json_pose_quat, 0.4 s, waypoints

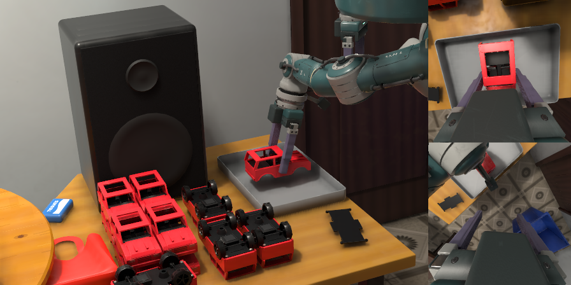R 294 -35 239, 0 0 -100, 0 -100 0, 80. L 446 64 56, 18 17 -97, 69 -73 0, 66. Camera -103 1465 767, 41 -82 -40, -90 -42 -7
{"right": {"position": [0.294, -0.035, 0.239], "rotation": [0.000, -1.000, 0.000, 0.000], "gripper": 0.080}, "left": {"position": [0.446, 0.064, 0.056], "rotation": [0.045, -0.922, -0.367, -0.118], "gripper": 0.066}}

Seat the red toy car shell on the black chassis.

{"left": {"position": [0.433, 0.075, 0.101], "rotation": [0.029, -0.965, -0.230, -0.119], "gripper": 0.062}}
